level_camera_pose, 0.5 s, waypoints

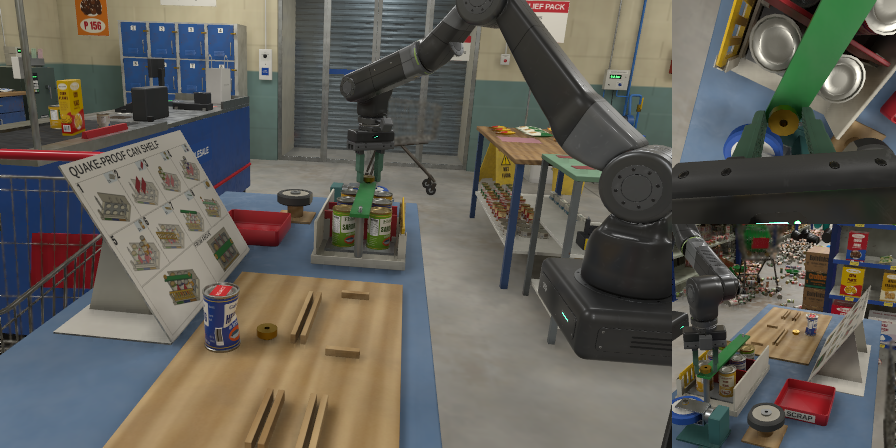R 93 282 1337, 0 100 0, -91 0 -42, 39. Base. Camera 419, 1 29 96, 100 -4 0
R523570584500600500409500458039 B500500500

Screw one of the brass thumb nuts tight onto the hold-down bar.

R523570584500600500409500459000
